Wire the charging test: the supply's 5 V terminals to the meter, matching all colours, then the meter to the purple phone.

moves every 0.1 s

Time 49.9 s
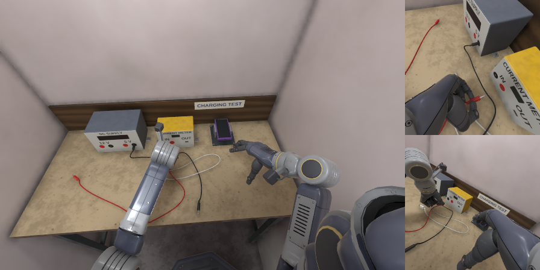C549 R532627330463593509464477590096t515488623i521606624m504606625r487607622l472604602e546632244 L468656355541577549588452502000t518465606i519445608m506455563r490457555l478458551e449630258

L497505527487501500500
L497503527489501500500t501490495i502510494
L498501523493501499500t502487493i503512492
L499499518t502485492i503513491
L499499512t502486492
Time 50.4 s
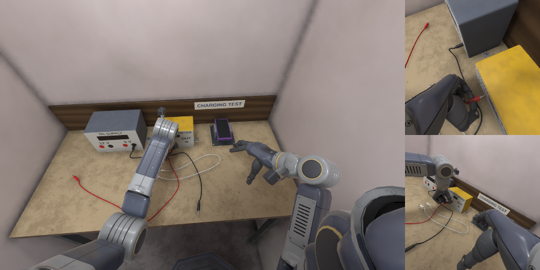C549 R532627329463593509464477590096t515488623i521606624m504606625r487607622l472604602e546632244 L467658367542583536588452507000t518465606i519445608m506455563r490457555l478458551e452621276

L499499505t501491495i502509494m500499499
hold
Lt501490495i502510494
Lt502488493i503512492m500500501
Lt502486492i503514491
Lt502484491i503515490
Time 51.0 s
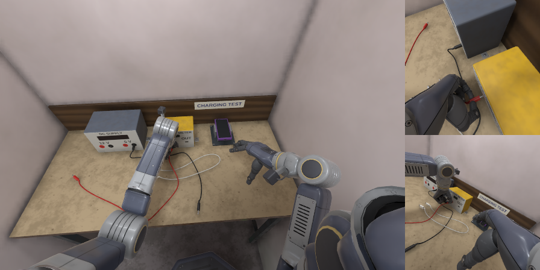C549 R532627330463593509464477590096t515488623i521606624m504606625r487607622l472604602e546632244 L467658369542583537588452507000t518465606i519445608m506454563r490457555l478458551e452620277

Lt503482489i504517488
L500499501t503476483i505522482
L499498504t504475482i506523480
L499498507501500500500t504474482i506524480
L499497508
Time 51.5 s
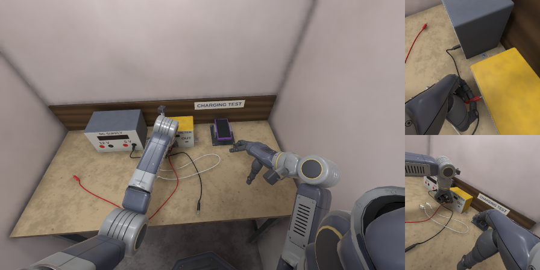C549 R532627330463592509464477590096t515488623i521606624m504606625r487607622l472604602e546632244 L467658370542583537588453507000t517464606i519445608m506454563r490457555l478458551e452619279

L499497508
L499497509502500500500
L499497510
L499495510
L499495510
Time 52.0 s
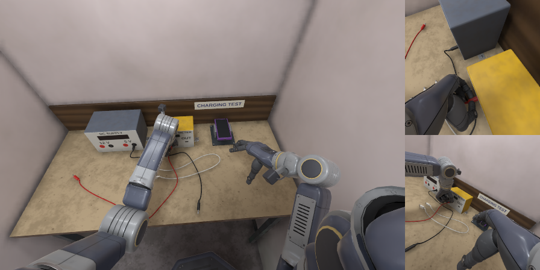C549 R532627330463592509464477590096t515488623i521606624m504606625r487607622l472604602e546633245 L467658373542583537588453507000t515463606i519445609m506454563r490457555l478458551e452618281

L499496507502500500500
hold
hold
L499496505
L500497503501500500500
L500498501
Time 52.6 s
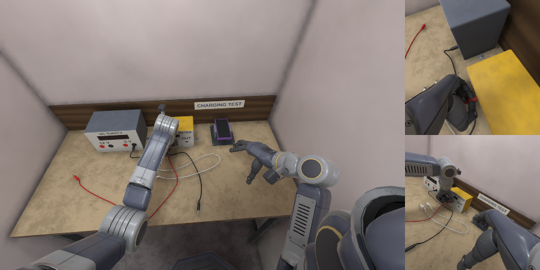C549 R532627330463592509464477590096t515488623i521606624m504606625r487607622l472604602e546632245 L467658372542583538588453507000t515463606i519445609m506454563r490457555l478458551e452618280

L501499499500501499500
L501499498
L501499498
hold
Lt504479485i505522483m500500499
